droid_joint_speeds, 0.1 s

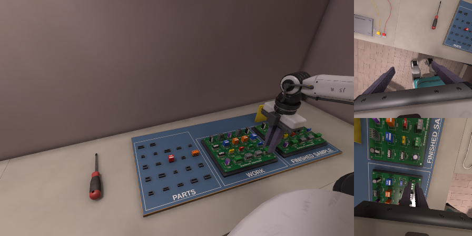R joints 66 109 -82 95 -84 75 -80, 249 -637 67, 0 -1 -100, -91 42 0, 13. L joints 150 30 -110 98 141 -98 61, 350 130 394, 0 0 -100, 0 -100 0, 128. Torso joints 359. Base. Head -42 34. Camera 135 -60 526, 61 -56 -57, -68 -74 0

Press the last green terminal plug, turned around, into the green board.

[-0.04, -0.04, -0.10, -0.04, 0.00, -0.13, -0.01, 1.00, 0.00, -0.02, 0.00, -0.01, 0.00, 0.00, 0.00, 0.00, 0.000, 0.000, 0.000, 0.00, 0.00, 0.00]
